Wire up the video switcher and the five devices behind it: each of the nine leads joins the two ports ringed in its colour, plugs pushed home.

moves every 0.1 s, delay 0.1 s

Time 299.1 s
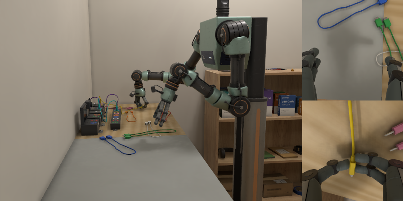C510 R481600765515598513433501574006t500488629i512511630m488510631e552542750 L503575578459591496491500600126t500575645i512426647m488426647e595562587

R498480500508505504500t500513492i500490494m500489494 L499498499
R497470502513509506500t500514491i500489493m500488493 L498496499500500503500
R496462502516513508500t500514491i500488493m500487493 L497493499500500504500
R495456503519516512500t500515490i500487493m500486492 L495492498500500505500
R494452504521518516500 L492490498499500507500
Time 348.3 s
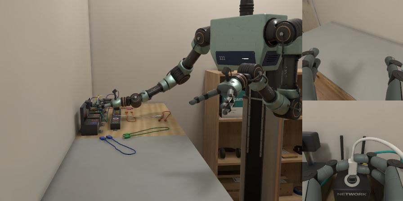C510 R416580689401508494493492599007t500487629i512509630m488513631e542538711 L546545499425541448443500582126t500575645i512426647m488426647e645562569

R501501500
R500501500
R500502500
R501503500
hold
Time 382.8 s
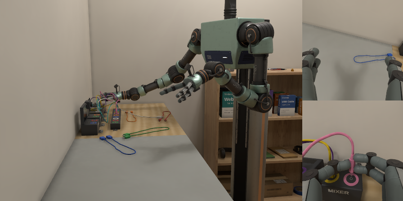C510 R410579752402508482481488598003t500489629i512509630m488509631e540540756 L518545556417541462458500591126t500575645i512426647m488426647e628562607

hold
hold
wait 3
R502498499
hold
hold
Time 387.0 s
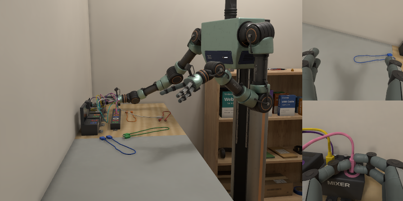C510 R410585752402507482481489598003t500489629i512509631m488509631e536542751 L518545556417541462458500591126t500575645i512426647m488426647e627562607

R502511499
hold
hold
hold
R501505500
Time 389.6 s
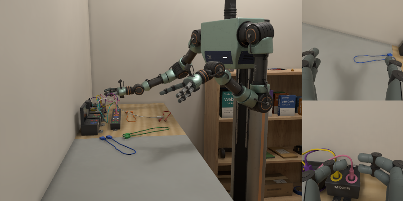C510 R417569753402508483482490598018t500482630i512517630m488517631e548532769 L518545556417541462458500591126t500575645i512426647m488426647e627562607

R501492499
hold
hold
hold
R506494500505498501500t500492500i500508500m500508500
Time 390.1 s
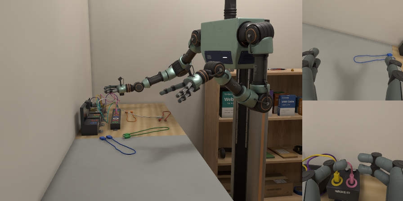C510 R417567753402508483482490598018t500482630i512517630m488517631e548531770 L518545556417541462458500591126t500575645i512426647m488426647e627562607

R512489499510496502500t500484501i500516502m500516502
R518485494516492504500t500482507i500524513m500524513
R522484487521489505500t500478514i500520514m500520514
R526486475526486505500t500484513i500513510m500513510
R529489462530483504500t500490508i500508505m500508505
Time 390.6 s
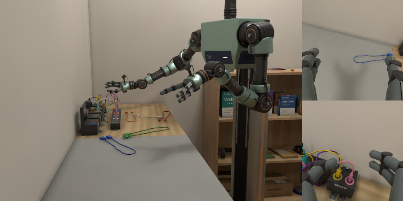C510 R427561747405509470469459586071t500456642i512543644m488543644e550517781 L518545557417541462458500591126t500575645i512426647m488426647e628562607

R528494451530481503500
R526498443530479501500
R524502440530477499500t500499500
R524504440529476498500
R526506443528475496500t500499500
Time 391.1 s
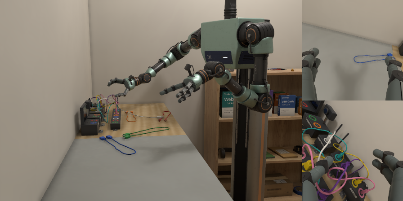C510 R440562718422531446445424536079t500452646i512548646m488548647e545504784 L518545556417541462458500591126t500575645i512426647m488426647e627562607

R528508449525476495500
R528508457522476495500
R528508461519476495500
R524509466517477495500
R521510469516477496500
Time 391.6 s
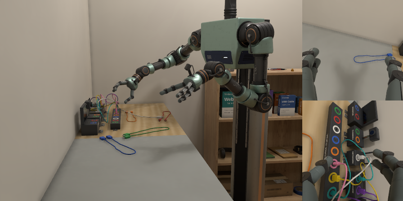C510 R453568696451560437436426480080t500451646i512548646m488548647e546519778 L518545556417541462458500591126t500575645i512426647m488426647e627562607

R518511471514477496500
R515512473513478495500
R512514474513478494500
R510515475514477493500
R508518477516475492500
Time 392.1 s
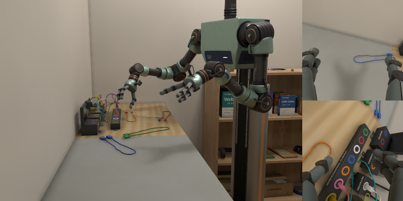C510 R461576682482578440447441439080t500451646i512548646m488548647e540542754 L518545556417541462458500591126t500575645i512426647m488426647e627562607

R506520479517475490500
R505518484517477489500
R505514490515481489500
R504508495512487492500
R503505498509491494500
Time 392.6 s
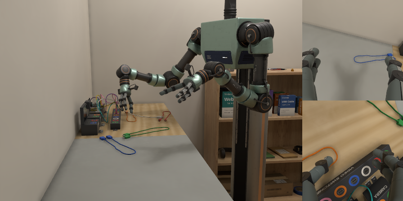C510 R463585675516591462468469411080t500451646i512548646m488548647e527547723 L518545556417541462458500591126t500575645i512426647m488426647e627562608

R503502500
hold
hold
R501499500500500500500
hold
R500500500
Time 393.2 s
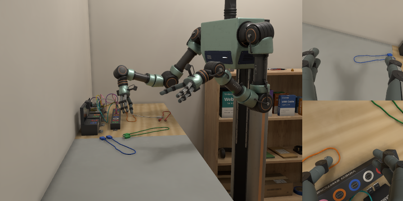C510 R464585675521592467471473408080t500451646i512548646m488548647e526546720 L518545556417541462458500591126t500575645i512426647m488426647e628562607

R499510500
R499519500
R500523500
R500519501
R501513501
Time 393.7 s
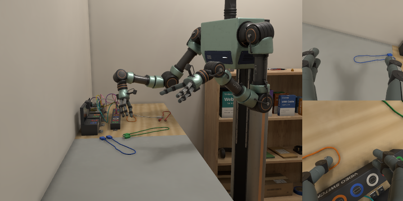C510 R463593675521592467471473408080t500451646i512548646m488548647e526547719 L518545556417541462458500591126t500575645i512426647m488426647e628562607

R501508500
R501504500
R502502498
R502502490
R504502480t500499500
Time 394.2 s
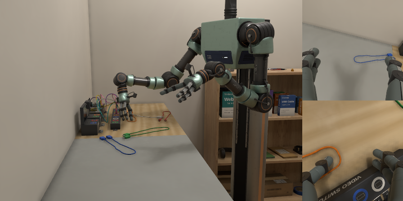C510 R463596675520592468471474408080t500451645i512548646m488548647e527547717 L518545556417541462458500591126t500575645i512426647m488426647e628562607

R505502474
R505502473
R505502474t500503501
R505502474
R505502474t500504501
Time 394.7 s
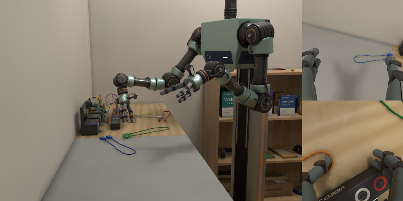C510 R464596663521593468471475408083t500448645i512548646m488548647e527548707 L518545556417541462458500591126t500575645i512426647m488426647e627562607

R505502473t500505501
R506502473
R506502473t500505500
R505502474t500505500
R504502474
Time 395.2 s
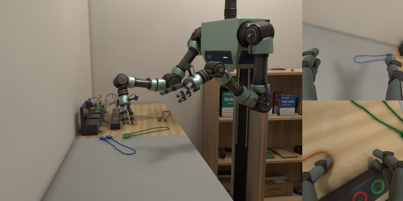C510 R466596650521593468471475408080t500451646i512548646m488548647e528547698 L518545556417541462458500591126t500575645i512426647m488426647e627562607

R505501475
R505501474
R505501474
R505501474t500501500
R505501475
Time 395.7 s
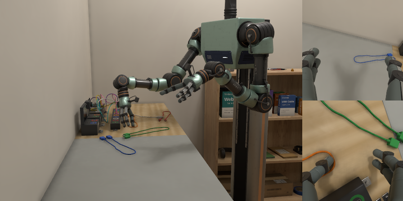C510 R468596637521592468471474408078t500453645i512548646m488548647e528544689 L518545556417541462458500591126t500575645i512426647m488426647e628562607

R504501475
R505501475t500500501
R505501476
R503499484
R503497493
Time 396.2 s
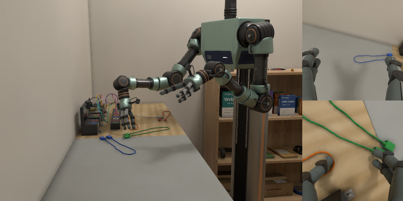C510 R470596625521592468471475408080t500451646i512548646m488548647e528541681 L518545556417541462458500591126t500575645i512426647m488426647e628562607

R501491499
R501484501t500500499
R501475501t500499499
R501472501
R501479500t500499500
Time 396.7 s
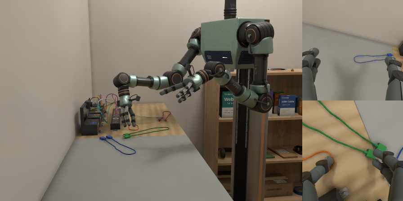C510 R470589624520592467470473408079t500452645i512548646m488548647e528541681 L518545556417541462458500591126t500575645i512426647m488426647e628562607

hold
hold
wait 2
R500499501
R500500501
R500500501
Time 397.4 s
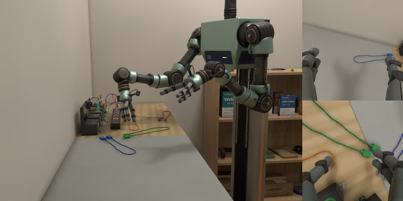C510 R470585624520592467470473408080t500451645i512548646m488548647e528541681 L518545556417541462458500591126t500575645i512426647m488426647e628562607

hold
hold
R501499501 B500501501
B498509510
B493524526
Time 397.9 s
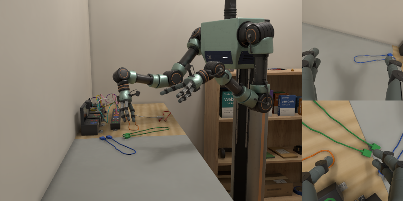C510 R470586622521592467471473408080t500451645i512548646m488548647e528541679 L519545555418541461457500590126t500575645i512426647m488426647e629562607

B489539542
B486547550
B487546548
B490536538
B495518521
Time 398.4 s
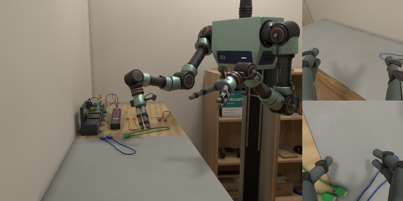C510 R496585582525592471486474404080t500451645i512548646m488548647e542541649 L555545523424541449444499583126t500575645i512426647m488426647e653562593

hold
hold
hold
hold
hold
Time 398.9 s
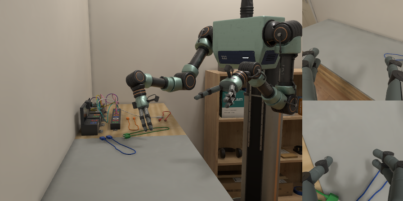C510 R495586583526592471487473405080t500451645i512548646m488548647e543541648 L554545524425541448443500582126t500575645i512426647m488426647e654562594

hold
hold
hold
hold
hold
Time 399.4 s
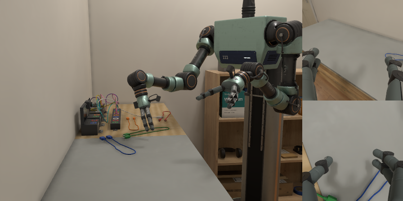C510 R496586582526592471487473404080t500451645i512548646m488548647e543541648 L555545524425541448443500582126t500575645i512426647m488426647e654562593

R499493502500496502500t500505498i500494497m500494497
R495487506500492504500t500511492i500488489m500488489
R488483510501487507500t500511489i500486485m500487486
R482482515501483509500t500513487i500488488m500488488
R474483521502479511500t500510491i500489494m500490493
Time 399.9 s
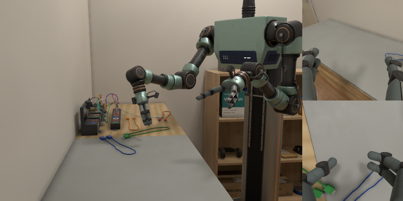C510 R491580586522594476506474404051t500464635i512532633m488532633e540538648 L555545524425541448443500582126t500575645i512426647m488426647e654562593

R468487527502476513500i500491498m500491497
R466495529503475515500i500495499
R465505529503475515500t500502500i500497500
R466517528504475515500t500505500m500498500
R470526526504475514500t500504498i500495498m500495498
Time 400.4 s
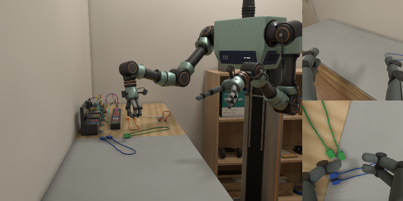C510 R472580600506599488553486416034t500473630i512524631m488524631e534536652 L555545524425541448443500582126t500575645i512426647m488426647e654562593

R478532520504478512500t500503500i500499500m500499500
R485532513503483509500t500503499i500497499m500497499
R493527507502489506500t500501501i500502501m500502501
R497519504501493505500
R500509502500496503500
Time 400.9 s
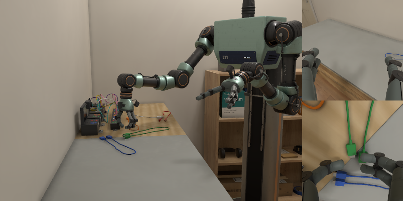C510 R464595607494600492575500434029t500476629i512522631m488522630e534539656 L555545524425541448443500582126t500575645i512426647m488426647e654562593

R501503501
hold
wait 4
R501498500
hold
hold
